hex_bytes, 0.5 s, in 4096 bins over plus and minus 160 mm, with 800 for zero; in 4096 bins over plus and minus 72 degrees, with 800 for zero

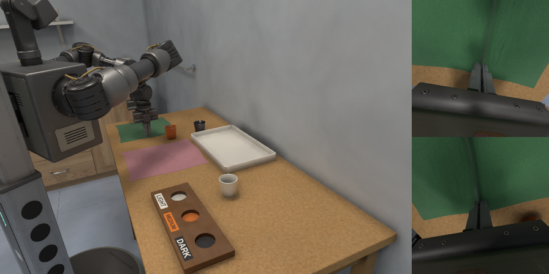R -312 513 1261, 0 100 0, 93 0 38, 2. L -396 513 1470, 0 100 0, -93 0 -37, 2. Base. Camera 526, -2 40 92, 100 6 0

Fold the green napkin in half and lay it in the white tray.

8008194F47F57F7800F3F8097E74F18077FE7F2F57800800800
